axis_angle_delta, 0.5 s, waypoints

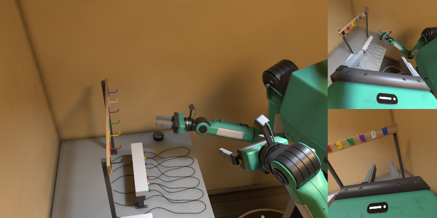R 466 -546 330, 86 -48 17, -47 -87 -11, 39. L 516 25 713, -15 -81 -56, -99 14 6, 110. Camera 983 425 1329, -37 -67 -64, -87 49 0

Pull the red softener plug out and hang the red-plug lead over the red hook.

right position: 4.9 6.5 -10.6; rotation: 0.18 0.93 0.34 35.4; gripper: 3.2
left position: 0.0 0.0 0.0; rotation: -0.11 -0.99 0.02 0.1
